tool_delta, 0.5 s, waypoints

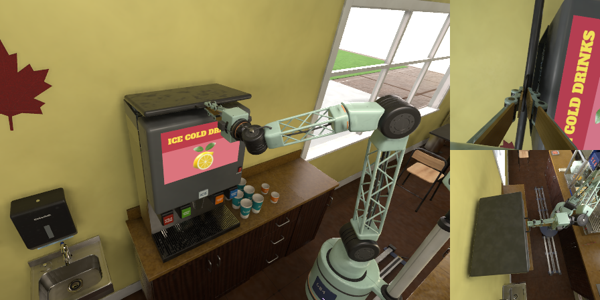R -39 465 1089, -55 0 84, 0 100 0, 9. Base. Camera 2335, 4 54 84, 100 -7 0

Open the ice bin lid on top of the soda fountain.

R500380535501501500491 B500500500
